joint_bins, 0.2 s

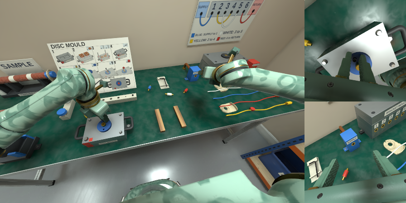R joints 77 75 -72 129 54 -93 -69, 553 -389 173, 76 -32 -56, -39 -92 -1, 77. L joints 73 36 -63 115 124 -137 -100, 452 149 86, -1 -1 -100, -68 -73 1, 18. Torso joints 239. Base. Head -12 51. Camera 184 -16 487, 62 -13 -78, -21 -98 0

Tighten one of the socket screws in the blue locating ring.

128 128 128 128 128 128 128 179 136 132 117 128 122 143 198 44 129 128 128 128 128 128
